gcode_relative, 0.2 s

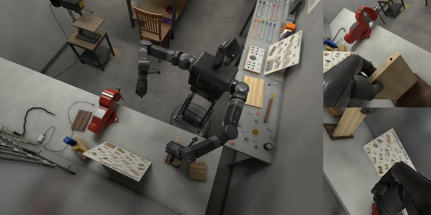R 399 -332 331, 10 -14 -98, 82 58 0, 0, tips 21 44 80, 18 47 124, 6 44 74, -10 40 66, -23 39 60. L 581 61 262, -1 6 -100, 2 100 6, 8, tips 15 -41 124, 19 -66 125, 4 -63 125, -13 -60 121, -28 -61 109. Base. Camera 785 110 1380, -33 -24 -91, -57 82 -1

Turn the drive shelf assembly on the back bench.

T2 G91 G1 X-0.1 Y-0.9 Z0.5 A-0.2 B0.0 C-0.1 S0.0
T2 M100 (thumb) -1.4 28.6 21.4
T2 M100 (index) 0.3 -18.5 8.8
T2 M100 (middle) -0.9 -10.2 4.3
T2 M100 (ring) -0.9 -4.8 2.6
